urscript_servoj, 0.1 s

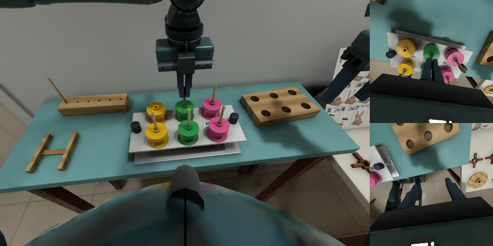R joints 111 73 -88 115 106 -107 38, 367 -333 197, 0 0 -100, 12 -99 0, 68. L joints 113 14 -101 92 113 -84 81, 429 2 156, 0 0 -100, 11 -99 0, 4. Torso joints 355. Base. Head 0 50. Camera 106 0 418, 64 0 -77, 0 -100 0
servoj([1.9434, 1.2749, -1.5364, 2.0084, 1.8478, -1.8762, 0.6571]) # right
rq_move(98) # right
servoj([1.9784, 0.2456, -1.7695, 1.6074, 1.9640, -1.4699, 1.4125]) # left
rq_move(245) # left
set_torso([0.355])
set_base([0.000, 0.000, 0.0000])
set_head([0.0016, 0.8726])

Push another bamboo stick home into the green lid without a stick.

servoj([1.9790, 0.2456, -1.7702, 1.6076, 1.9644, -1.4692, 1.4212]) # left
rq_move(194) # left
set_base([0.000, 0.000, 0.0001])
